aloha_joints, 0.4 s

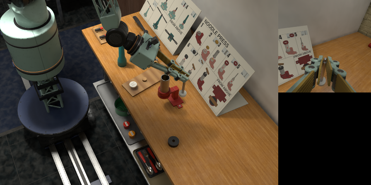R joints 67 36 122 143 39 15, 495 -772 1094, 65 -55 -53, -65 -76 1, 10. Torso joints 161. Camera -124 -1591 2241, 28 56 -78, 90 -44 0
[1.172, 0.621, 2.132, 2.495, 0.684, 0.264, 0.06, 0.161]

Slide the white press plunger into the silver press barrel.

[1.169, 0.490, 2.277, 2.492, 0.695, 0.261, 0.01, 0.161]
